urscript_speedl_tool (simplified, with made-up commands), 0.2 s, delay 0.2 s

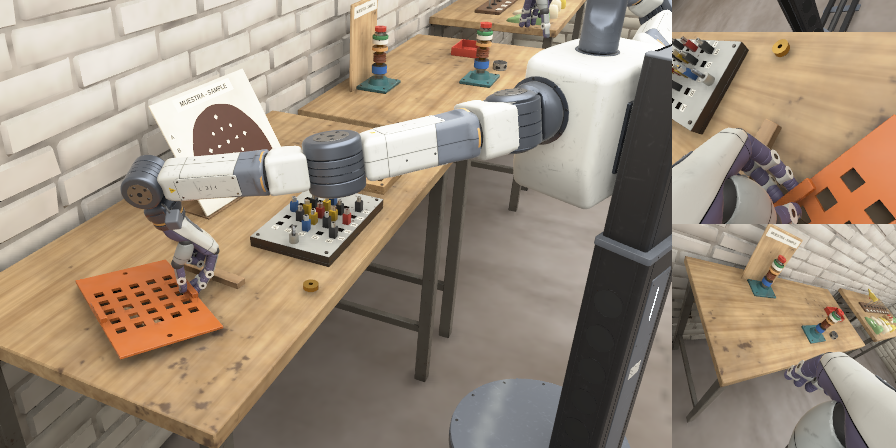R 513 398 1740, 0 100 0, -24 0 97, 96, tips 15 -12 123, 21 106 124, 4 106 125, -13 107 122, -28 104 102. L -264 705 1017, -22 96 -16, -84 -27 -47, 7, tips 14 -32 124, 22 -54 125, 1 -53 124, -10 -41 59, -19 -35 59. Base. Camera 726, 0 49 87, 100 0 0

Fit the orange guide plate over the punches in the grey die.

right: speedl(in_tool([0.000, 0.000, 0.000, 0.00, 0.00, 0.00]), a=5)
right: rq_move(0)
right: set_thumb([0.000, 0.000, 0.000])
right: set_index([0.000, 0.000, 0.000])
right: set_middle([0.000, 0.000, 0.000])
right: set_ring([0.000, 0.000, 0.000])
right: set_little([0.000, 0.000, 0.000])
left: speedl(in_tool([0.001, 0.010, -0.033, 0.00, 0.00, 0.00]), a=5)
left: rq_move(255)
left: set_thumb([0.000, 0.000, 0.000])
left: set_index([0.000, 0.000, 0.000])
left: set_middle([0.000, 0.000, 0.000])
left: set_ring([0.000, 0.000, 0.000])
left: set_little([0.000, 0.000, 0.000])
set_base([0.000, 0.000, 0.00])
